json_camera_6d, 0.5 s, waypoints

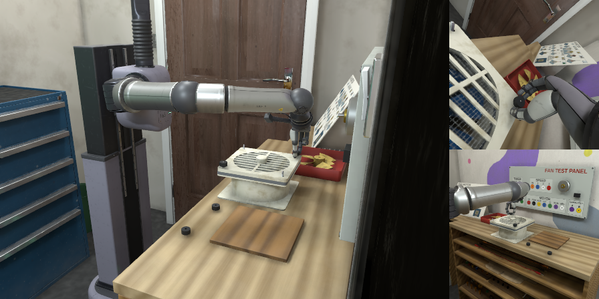R 220 8 1067, -1 94 33, 35 -30 89, 26, tips 13 20 104, 20 59 105, 6 59 105, -9 34 55. Base. Camera 463, 0 -94 -33
{"arm": {"position": [0.220, 0.008, 1.067], "rotation": [-0.937, -0.121, 0.328, 0.349, -0.304, 0.886], "gripper": 0.026, "thumb": [0.013, 0.020, 0.104], "index": [0.020, 0.059, 0.105], "middle": [0.006, 0.059, 0.105], "ring": [-0.009, 0.034, 0.055]}, "base": [0.000, 0.000, 0.000]}

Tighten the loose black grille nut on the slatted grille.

{"arm": {"position": [0.219, 0.008, 1.067], "rotation": [-0.970, -0.081, 0.231, 0.244, -0.317, 0.916], "gripper": 0.026, "thumb": [0.012, 0.020, 0.104], "index": [0.020, 0.059, 0.105], "middle": [0.005, 0.057, 0.105], "ring": [-0.009, 0.034, 0.054]}, "base": [0.000, 0.000, 0.000]}
